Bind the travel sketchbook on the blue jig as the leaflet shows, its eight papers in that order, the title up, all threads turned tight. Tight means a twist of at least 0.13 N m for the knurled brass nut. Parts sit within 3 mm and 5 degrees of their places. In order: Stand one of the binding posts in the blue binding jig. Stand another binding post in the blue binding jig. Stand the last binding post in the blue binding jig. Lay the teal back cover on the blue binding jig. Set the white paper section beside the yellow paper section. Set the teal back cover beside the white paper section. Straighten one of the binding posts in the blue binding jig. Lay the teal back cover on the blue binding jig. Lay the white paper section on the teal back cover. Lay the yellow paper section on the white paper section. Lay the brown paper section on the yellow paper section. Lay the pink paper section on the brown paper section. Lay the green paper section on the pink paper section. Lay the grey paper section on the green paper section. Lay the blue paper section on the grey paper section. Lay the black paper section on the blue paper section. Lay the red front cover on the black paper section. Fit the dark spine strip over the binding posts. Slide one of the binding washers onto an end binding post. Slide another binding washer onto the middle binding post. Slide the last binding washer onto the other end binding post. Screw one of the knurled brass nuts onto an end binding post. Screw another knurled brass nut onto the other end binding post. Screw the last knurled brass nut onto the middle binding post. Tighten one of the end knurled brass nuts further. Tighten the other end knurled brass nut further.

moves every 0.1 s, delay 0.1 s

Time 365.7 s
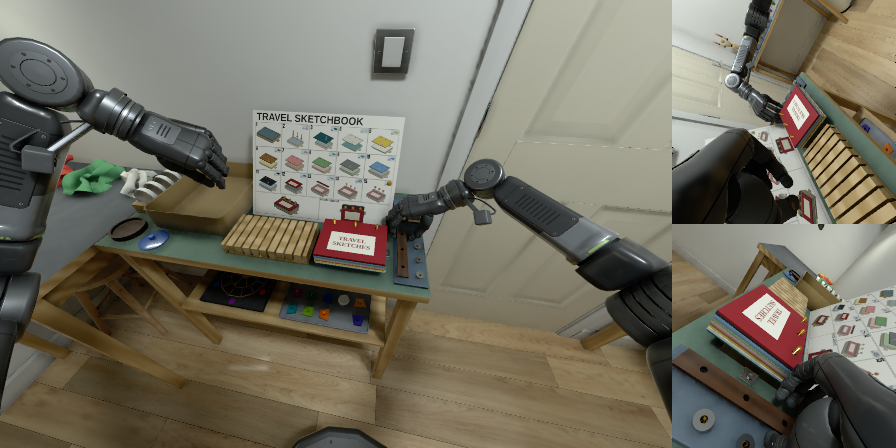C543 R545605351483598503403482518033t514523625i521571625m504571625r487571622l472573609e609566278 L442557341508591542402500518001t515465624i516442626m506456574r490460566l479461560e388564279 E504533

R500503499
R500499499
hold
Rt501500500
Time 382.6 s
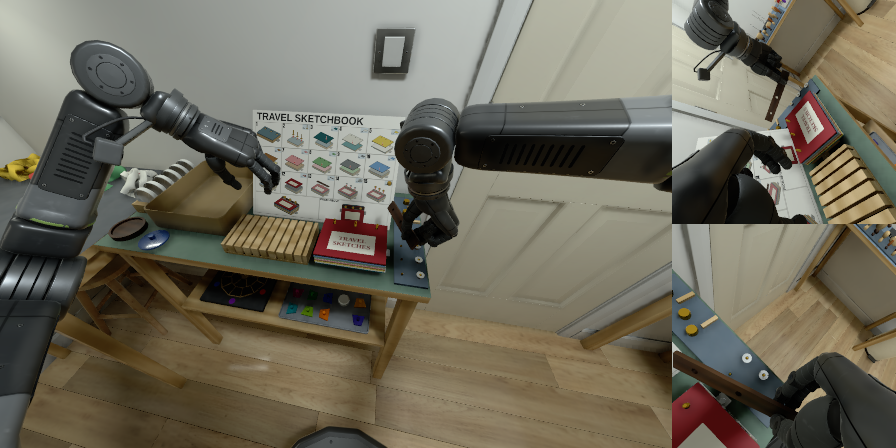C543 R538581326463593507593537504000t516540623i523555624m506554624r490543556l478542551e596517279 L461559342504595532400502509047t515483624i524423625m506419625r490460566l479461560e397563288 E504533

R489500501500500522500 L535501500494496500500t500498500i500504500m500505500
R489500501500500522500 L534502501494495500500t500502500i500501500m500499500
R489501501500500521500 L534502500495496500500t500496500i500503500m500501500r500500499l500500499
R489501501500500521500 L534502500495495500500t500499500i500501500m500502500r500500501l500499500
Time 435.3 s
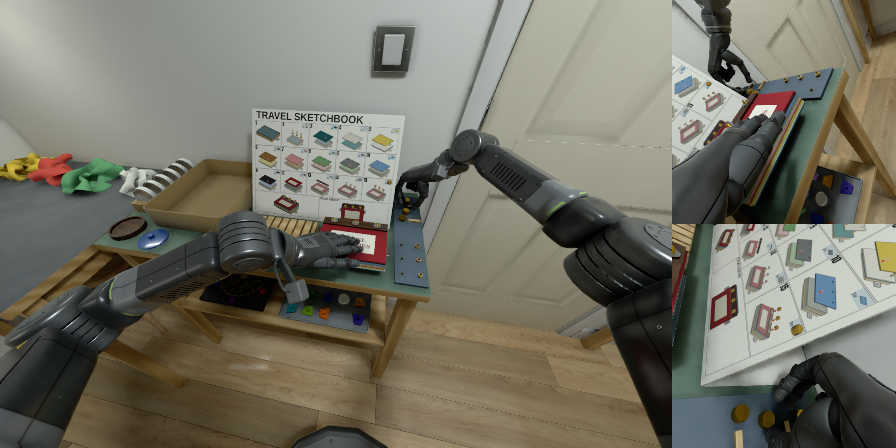C544 R554600378499600500430500571026t515526624i524567625m506567625r490540566l479539559e594556289 L494604318506600506423508437032t556396575i527355595m504344597r482354596l460377585e401584283 E504533

R500500499 L499504498m501507508r500504504
R500505499 L499506498i500502503m501507509
R500511498501500499500 Li500504504r500502502
R500515498 L499507498i500505505m501508509
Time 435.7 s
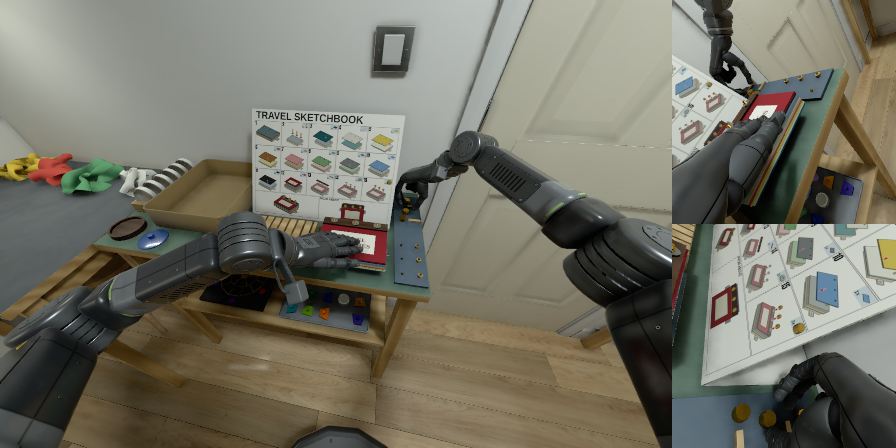C544 R554601378499600500430500571026t515526624i524567625m506567625r490540566l479539559e594557289 L494604318507600506423509437032t556396575i527356596m504344598r482355597l460377585e400585283 E504533

R500515498t500503500i500499500m500498500 Li500504503m501507508
R500509499t500505500i500497500m500496500 Li500501501
Rm500496500 L498508498i500502501m501507508
R500499499t500504500i500497500m500496500 Li500502502
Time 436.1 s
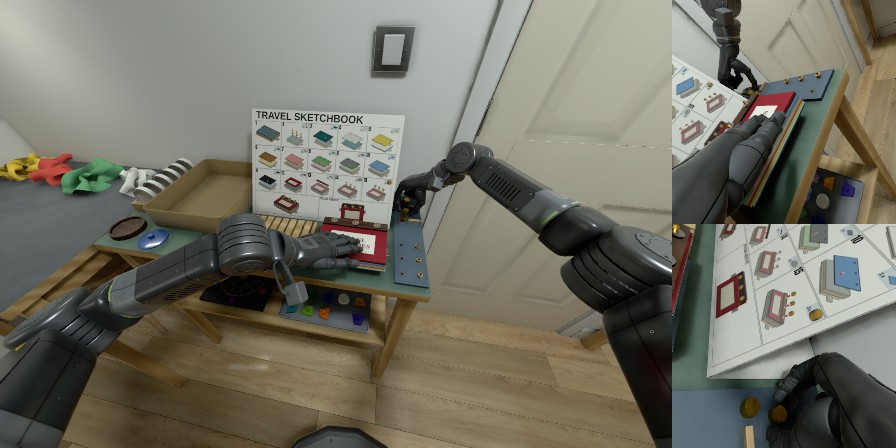C544 R554606378500600500430500571020t515530624i524566625m506564625r490540566l479539559e595559288 L494604318507600507423510437032t556396575i527356596m504344598r482355597l460377585e400585282 E504533

Rt500503500i500497500m500496500 Lr500503503
Rt500503500i500497500m500495500 Li500501502m501508509
Rt500499500i500497500m500501500 L499508499m501508510
Ri500497501m500501500 Li500503503r501504504
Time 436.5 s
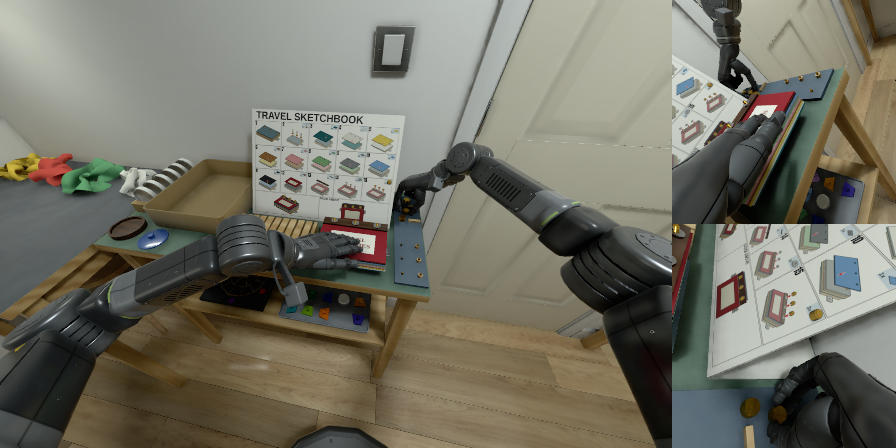C543 R554606378500600500430500571015t515532625i524562625m506560626r490540566l479539559e595560288 L494604318507599507423510438032t556396575i527356596m504344598r482355596l460377585e400585282 E504533

Ri500496501 Lm501509511
Ri500495500 Li500503504m501511512r501504505
Rt500501500i500497499 L499509498i500502503m501512513r500502504
Rt501506499i499498499m500497499r500500499 Li500503504m501512513r500503504
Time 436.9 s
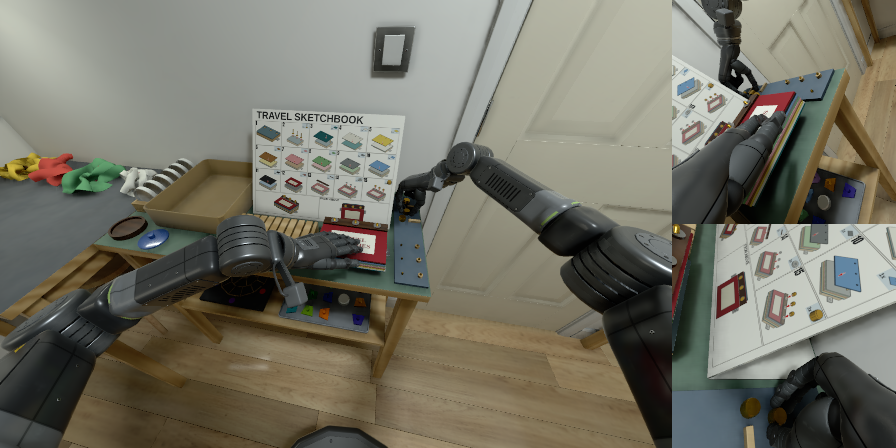C543 R554606378500600500430500571015t515530624i524559626m506562625r490540566l479539559e595560289 L495605318508599508423511438032t556396575i527356596m504344599r482355597l460377585e400585282 E504533

R500498500t501507498r500500497l500500498 Lm501512513
R500493500i499497499e500493501 Lm501513513r501505505
R500486498t500506499i500496499r500500497l500500497 Lr501503503
R501477486500494500500t500506499i500495499m500497499r500500497 Lm501514514
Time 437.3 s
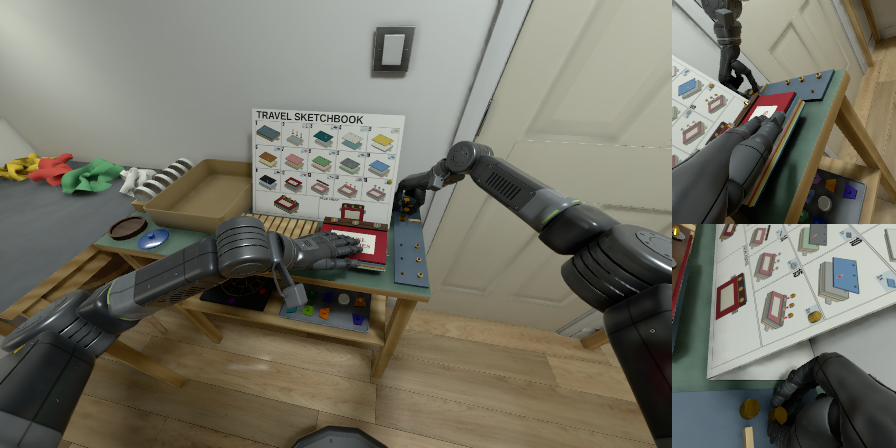C544 R554605378500600500430500571013t515532624i524559626m506561625r490540563l479539557e595559289 L495604318509599508423512438031t556396575i527357597m504345600r482355598l460377585e400585282 E504533

R500471473500488500500t500508498i499495498l501501498 L498509498
R500468461500481500500t501508498m500496499r500500497l501501498 Lr500503503
R496468455500478501500t501509497i499495498l501501498 Lm501515514
R485471456499476500500t502510497m499495498r500500497l500500498 Lm501515515
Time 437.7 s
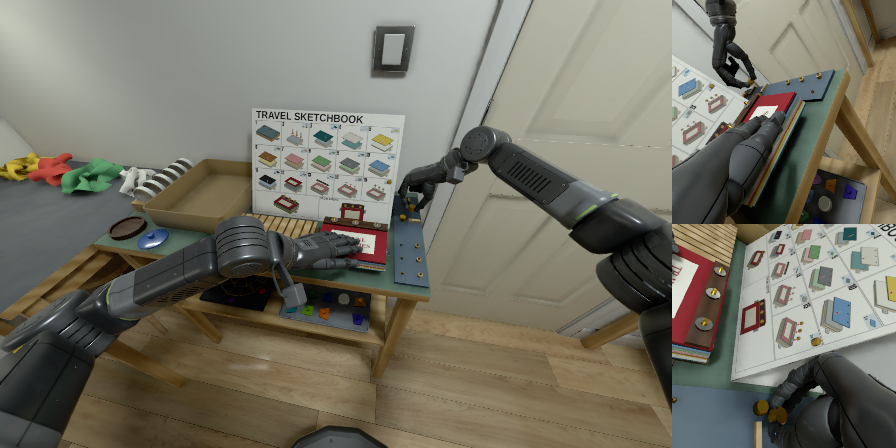C544 R554595368500600501419500559012t515532624i524559625m507560625r490540560l479540555e601555285 L495604318509599508423512438031t556396575i527357597m504345600r482356598l460377585e399586282 E504533

R472474463499476500500t502511497i499494499l500500498e503491497
R457481477499479500500i499494498r499501498l500500498e486491509 Lm501515515
R447488489500482500500m500495498l500501498e473493517 Lm502516515
R442494497500485500500t501507498i499495498m500497498e463497522 Li500502502m502516516
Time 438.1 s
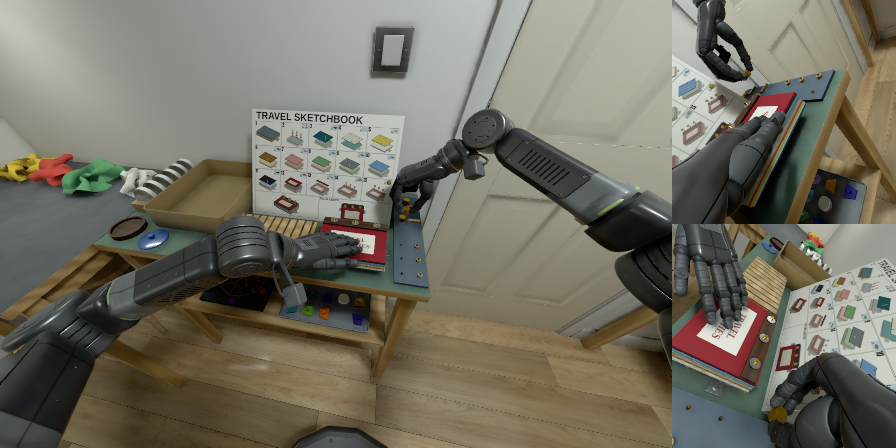C543 R543587356500600500406500533011t515533624i524558626m506560625r490541558l479540552e604552284 L494605319508599508423512438031t556396575i527357597m504345600r482356598l460377585e399586282 E504533

R441495501500487500500r500501499l500501499e458497522 Lm502517516
R443496502499488500500e455497520 Lm501517516r500502503
R443496503500488501500m500497499r500502499e451496520
R445497503500489500500 Lm501518516r500502502
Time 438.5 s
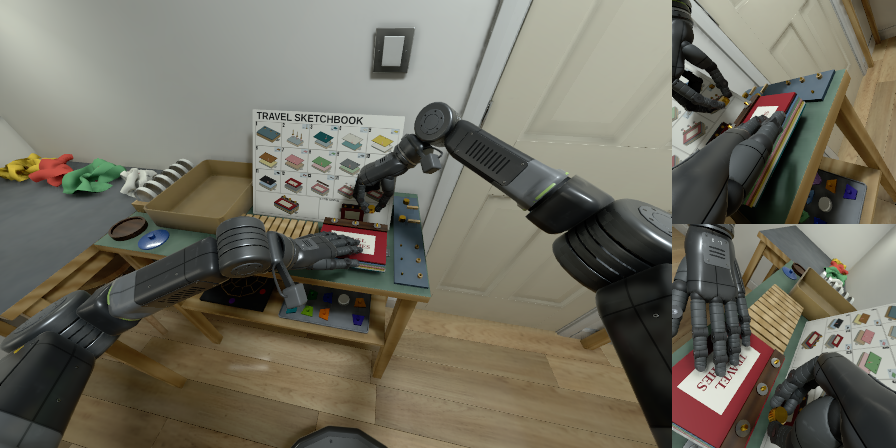C543 R521585356500600500401500516012t515533624i524558625m506560624r490542557l478541551e589551292 L495605319509599508423512438031t556396575i527357597m505345600r483356598l460377585e400586282 E504533

R447498502501489500500 Lm501518517r500501501
R459503501500492500500 Lr500501501
R473508501500494501500 Li500502501m501518517
R488508501
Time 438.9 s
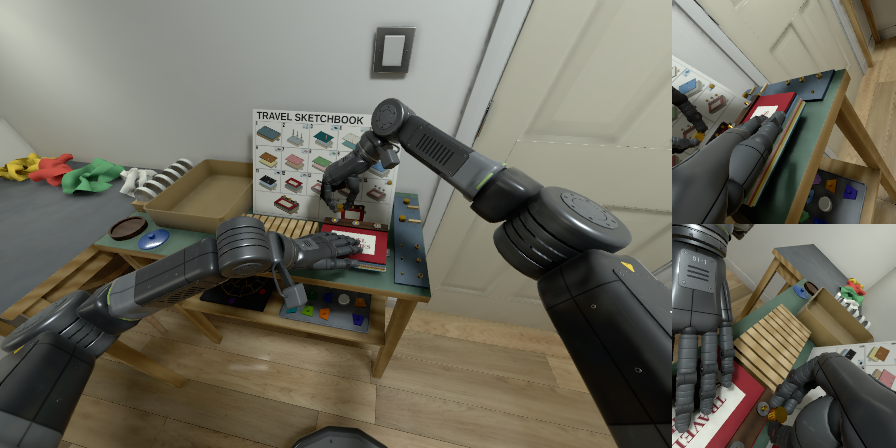C543 R503586357500600500400500503012t515533624i524558625m506560625r490543556l478541551e571550297 L495605318509599508423512438031t556396575i527357597m505345600r483355598l460377585e400586282 E504533

R496503500 Lm501520518
R500499499501500500500 Li499503503
Li499502502
Lm500520518
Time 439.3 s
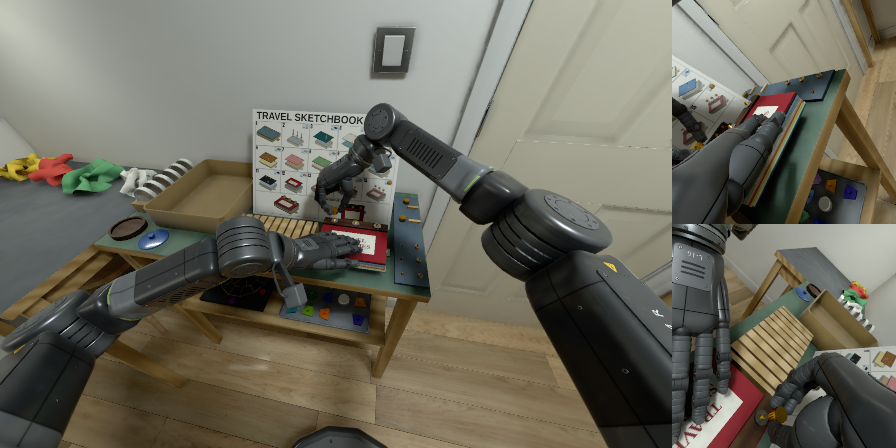C543 R500587357500600500400500501012t515533624i524558625m506560625r490543556l478541551e567551297 L495605318509599508423512438030t556396575i527358597m505345600r483355598l460377585e400586282 E504533

R502501499500500501500 Lm500521518
R501503496500500502500 Li500501502
R501505494499500503500 Lm500521519
R501506493499500503500 Lr499501501
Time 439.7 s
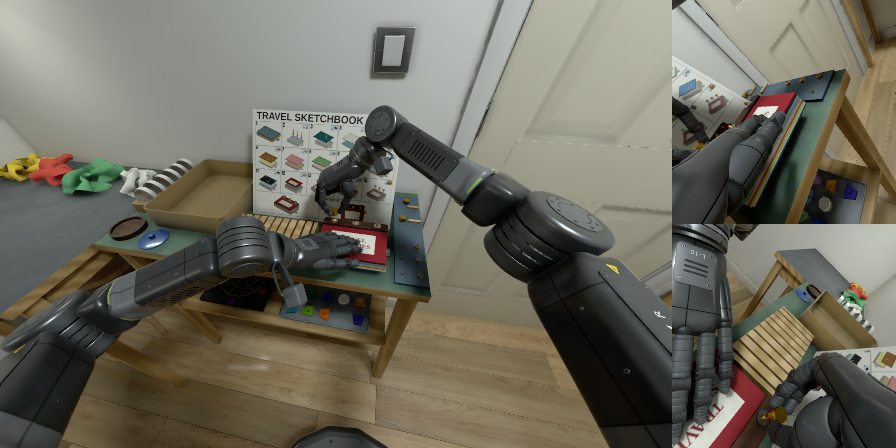C543 R500588357498600500400498501012t515533624i524558625m506560625r490543556l478541551e568552297 L495605318509599508423512438030t556396575i527358597m504346601r483356598l460377585e400586282 E504533

R501505495500500503500 Li500501502m501521519
Lm501522519
Li500500501
hold
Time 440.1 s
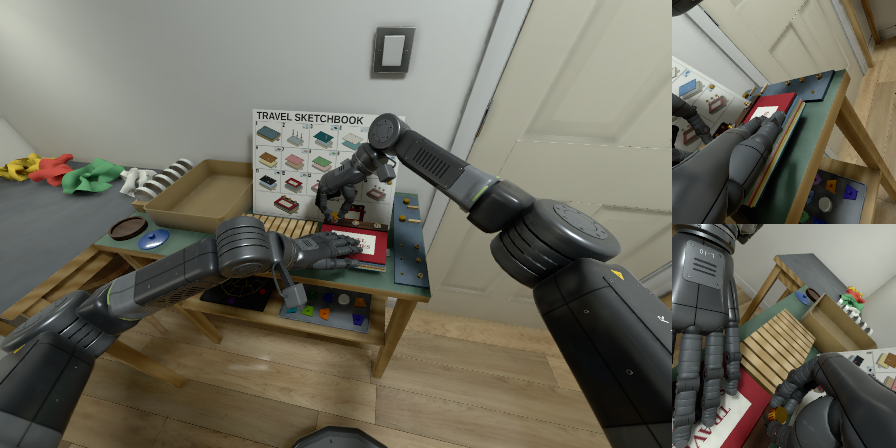C543 R500590355495600500400495501012t515533624i524558625m506560625r490543556l478541551e571555297 L495605318509599509423512438030t556396575i527357598m504346601r482356598l460377585e400586282 E504533

Li500499500r500501500
Lm501523519r500501500
Li500501501r500500499
Li500500499r500501502
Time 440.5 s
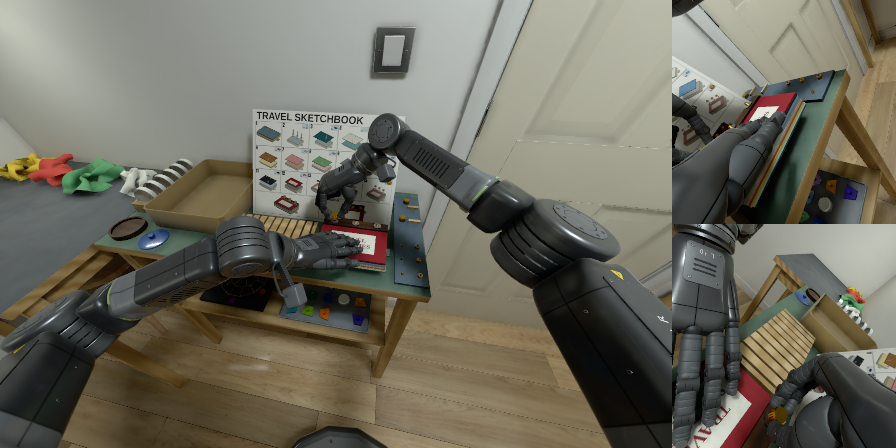C543 R500590355495600500400495501012t515533624i524558625m506560625r490543556l478541551e571555297 L495605319509599509423512438030t556396575i527357598m504346601r482356598l460377585e400586282 E504533

R501500500 Li500501500m500523519r500500501
Li500499499r500499500
L498509497i500499498
R500499499 Li500499498m501522519
Li500499498
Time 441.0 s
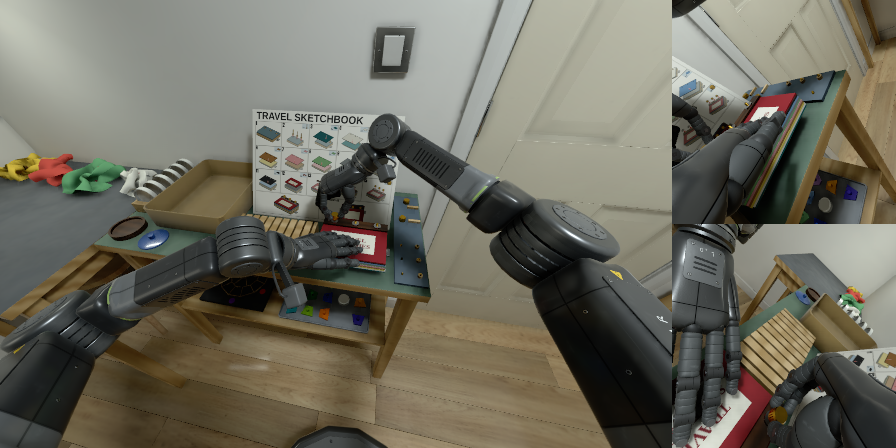C543 R500590355495600500400495501012t515533624i524558625m506560625r490543556l478541551e571555297 L495604318509599509423512438030t556396575i527357598m504346601r482355598l460377585e400586282 E504533

Li500499497
R500501499 Li500498497m501523520
R500503499 Li501498496
R500505499 Li501498496
R501505500 Li501498495
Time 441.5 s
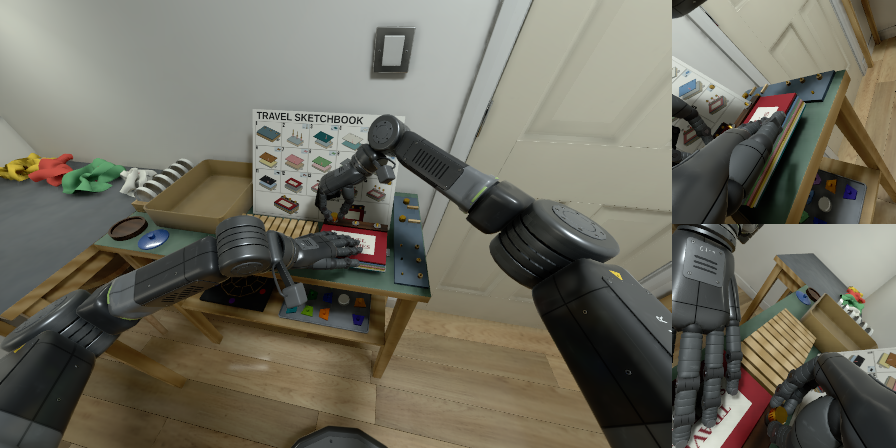C543 R500591355495600500400495501012t515533624i524558625m506560625r490543556l478541551e571555297 L495604318509599508423512438030t556396575i526357598m504346602r482355598l460377585e400585282 E504533

R501503500 Li501497494
R501498499 Li500497494
R500498499 Li500500501
Li500501503
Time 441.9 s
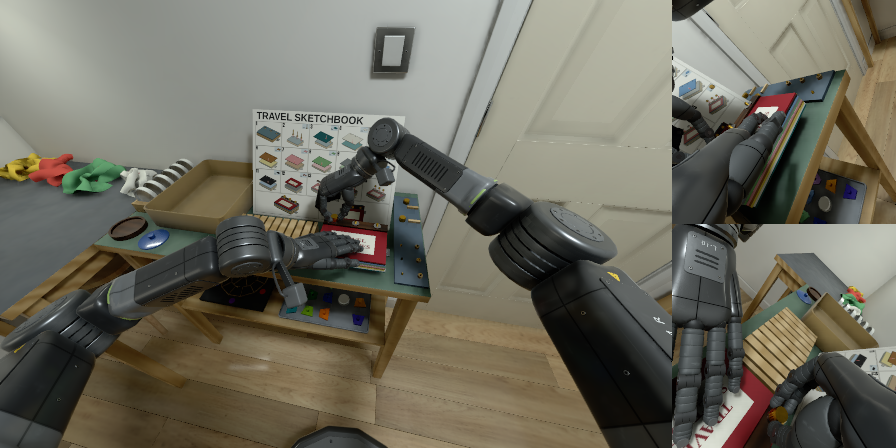C543 R500592355495600500400495501012t515533624i524558625m506560625r490543556l478541551e571556297 L495604318509599508423512438031t556396575i527355593m504346601r482355598l460377585e400585282 E504533

Li500502504m501523519
Li500502502
hold
R501499500499505500500 Lm501524519
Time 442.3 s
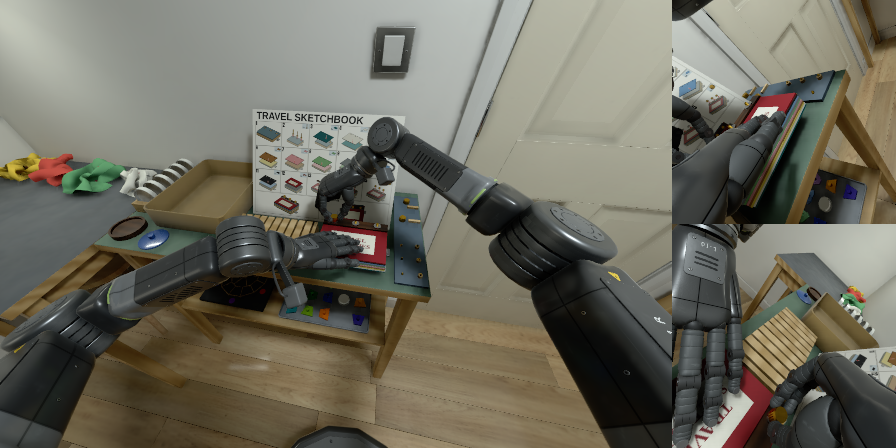C543 R500592355495600500400495501012t515533624i524558625m506560625r490543556l478541551e571556297 L495604318509599508423512438030t556396575i527356597m504346601r482355598l460377585e400585282 E504533

R501499500499521500500t500508498e520495496
R501499500498538500500m500496499
R501499499498548500500 Lm500524520
R500499499498548501500t501509497e523479494
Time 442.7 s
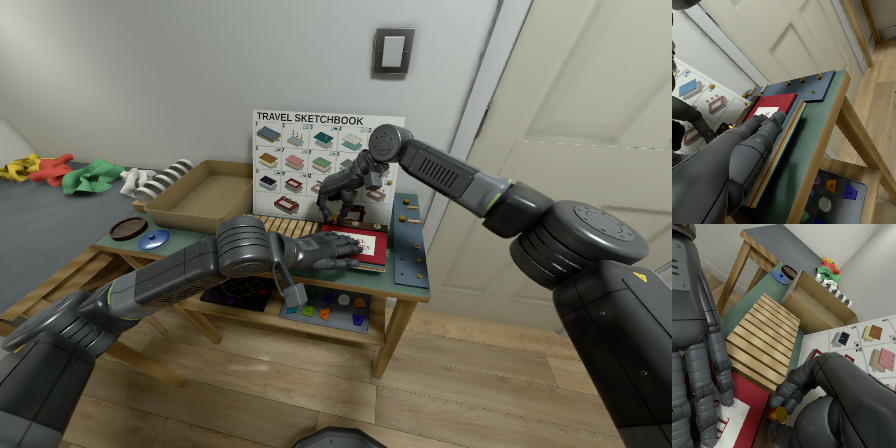C543 R500592355496600500405496532012t514533624i524558625m506560625r490543556l478541551e578554295 L495605319509599508423512438030t556396575i527357597m504347602r482355598l460377585e400586282 E504533

R500499500498548501500t502510497i498494498m500495498
R500499500498548501500t502511497i498493498m500494497e502481499
R500499500497548500500t503512497e491498503
R500499500497551500500 Lm501524520
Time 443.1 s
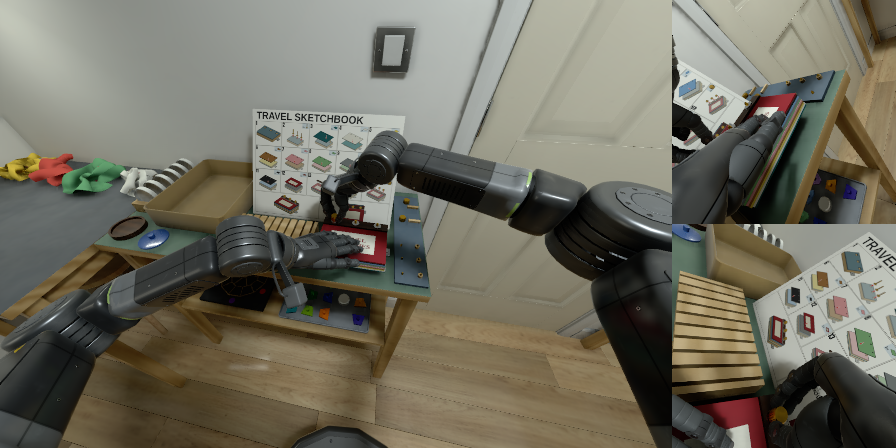C543 R500592355495600500442497581011t514533624i524558626m506560625r490543556l478541551e584546293 L495604318509599508423512438030t556396575i527357597m504346601r482355598l460377585e400585282 E504533

R500499500497556500500
R501499500498561500500
R501499500497564500500t502511497
R501499500497564500500t501506498i499496499m500497499 L498510498
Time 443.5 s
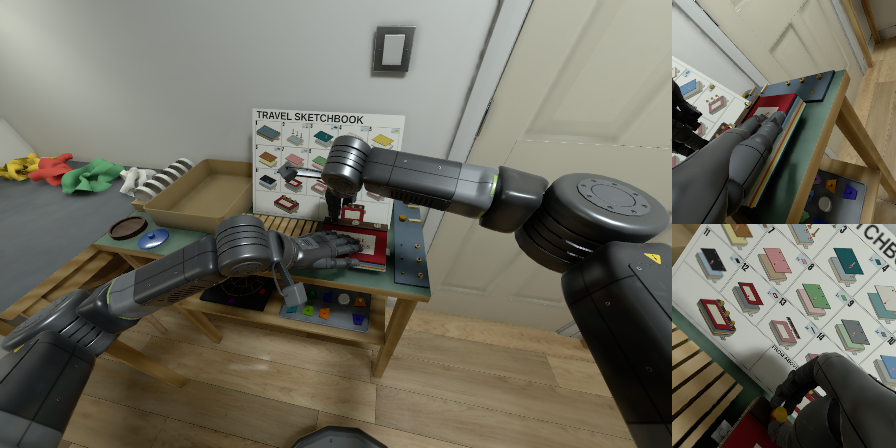C543 R500591355495600499511501599011t515533624i524558626m506560625r490543556l478541551e574545296 L495604318509599508423512438030t556396575i527357597m504347602r482355598l460377585e400585282 E504533

R501499500497564499500t500501500i500499500m500499500
R501499499498542499500t500499500i500501500m500501500
R501500499500500500500i500502500m500502500e498497500 Lm500524521
R502500499502460500500t501499500i500503500m500503500e541496499
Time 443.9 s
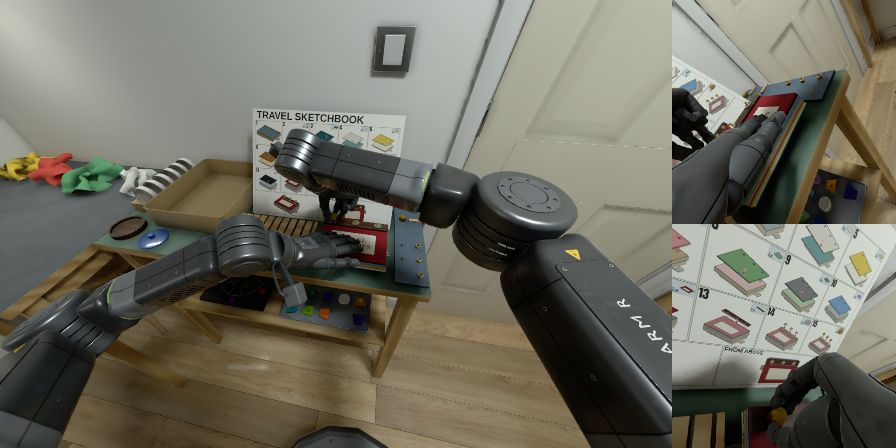C543 R500591355495600500571504571014t514531625i524559626m506561625r490543556l478541551e554545297 L495604318509599508423512438030t556396575i527357597m505346601r482355598l460377585e400585282 E504533

R503500499503441500500t501498500i500503500m500503500
R502500498503437500500t500497500i500503500 Lm500523520
R500500499503436501500e552510492
R500500499503438501500t500500499i500503500r500499502l500499502
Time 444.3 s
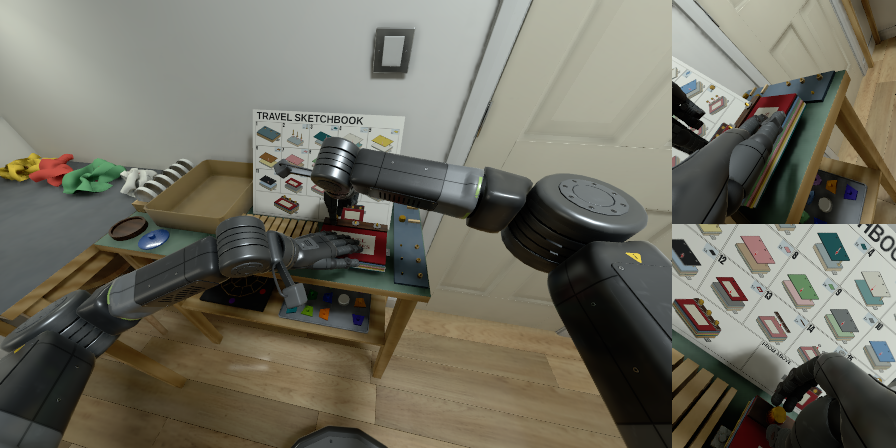C543 R500592356496600499507501600020t515529625i524563626m506564625r490543556l478541551e570545297 L495604319509599509423512438030t556396575i527357597m504346602r482355598l460377585e400586282 E504533

R501499499503443501500t500501500r500500504l500498505e532507492 Lm500523519
R501499499503448501500r500499505l500499504
R501499499503450501500r500499503
R501500500502451501500r500497504l501499503 Lm500523519
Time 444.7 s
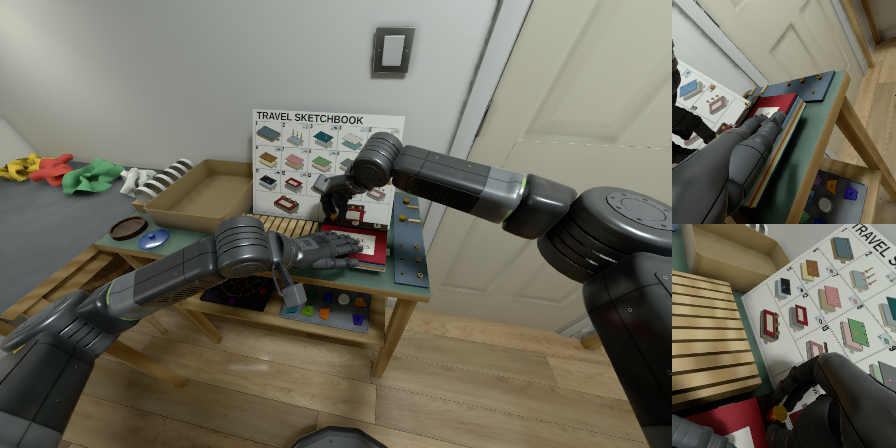C543 R500592355496600499438498579021t515529624i524565626m506564625r490542561l478540555e583548294 L495604319509599509423512438030t556396575i527357597m504347602r482355598l460377585e400586282 E504533

R501499500502451501500t500504500i500494500m500497501r500498505l501499504
R500499500503450501500t500506500i500493500m500496501 Lm500524519
R500500500503451501500i500493499m500496500 L498509498
R500500499502478501500t500505500i499498499m500494500e485498504
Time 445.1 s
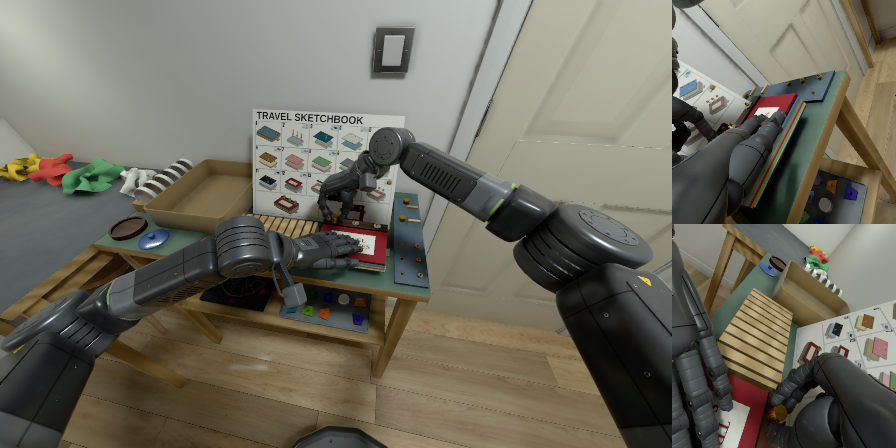C543 R500592355496600499404496526014t515532625i524561626m506561626r490540566l479539559e579555295 L495604319509599509423512438030t556396575i527357597m504347602r482355598l460377585e400586282 E504533

R500499499500515500500t500503499i499495499m500498499
R502499499498541499500t501509497i499494499m500498499r500501499l500500499
R501500498498548500500t501513495i499492497m500496497r500500497l501500497e526481493 Lm500523518
R501499499498548500500t502514495i498492497m500494497
